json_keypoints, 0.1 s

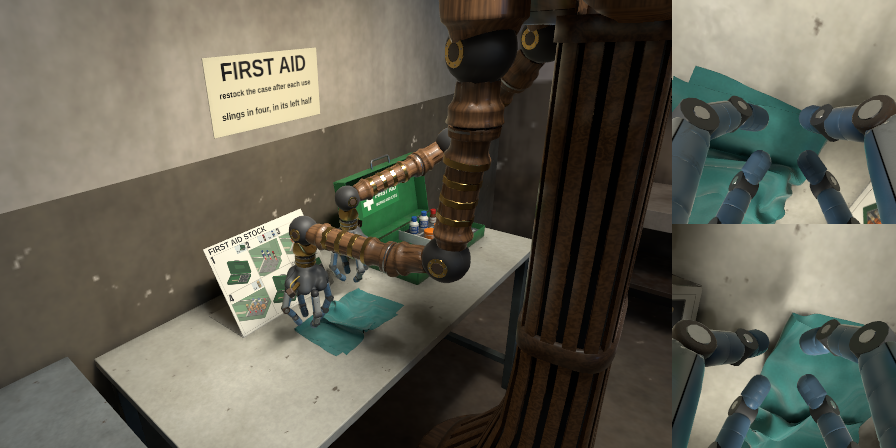R 579 -15 886, 0 -3 -100, -88 48 -1, 44, tips 0 -32 179, 32 0 179, 0 32 179, -33 0 179. L 545 262 881, -1 3 -100, 47 88 2, 44, tips 0 32 179, 32 0 179, 0 -32 179, -32 0 179. Base. Camera -231 1122 1678, 56 -73 -40, -81 -59 -5
{"right": {"points": [578.8, -11.4, 1005.7, 606.7, -30.4, 886.2, 550.7, 0.4, 885.3], "thumb": [0.0, -31.9, 178.9], "index": [32.3, 0.2, 178.5], "middle": [0.1, 31.6, 178.5], "ring": [-32.7, 0.3, 179.1]}, "left": {"points": [545.9, 258.2, 1001.3, 560.5, 290.3, 882.2, 530.0, 233.6, 880.6], "thumb": [0.0, 32.3, 178.6], "index": [31.9, -0.2, 178.8], "middle": [-0.3, -31.6, 178.9], "ring": [-32.2, 0.2, 179.0]}, "base": [0.0, 0.0, 0.000]}

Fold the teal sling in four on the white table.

{"right": {"points": [576.1, -18.7, 1000.9, 602.0, -41.5, 881.5, 548.7, -5.3, 880.4], "thumb": [0.0, -31.8, 178.9], "index": [32.6, 0.2, 178.7], "middle": [0.1, 32.0, 178.7], "ring": [-32.7, 0.3, 178.4]}, "left": {"points": [560.8, 258.3, 998.5, 578.5, 289.9, 879.7, 542.7, 236.3, 877.6], "thumb": [0.0, 32.5, 179.3], "index": [32.7, -0.2, 179.4], "middle": [-0.3, -32.0, 179.0], "ring": [-31.8, 0.2, 179.2]}, "base": [0.1, 0.0, 0.000]}
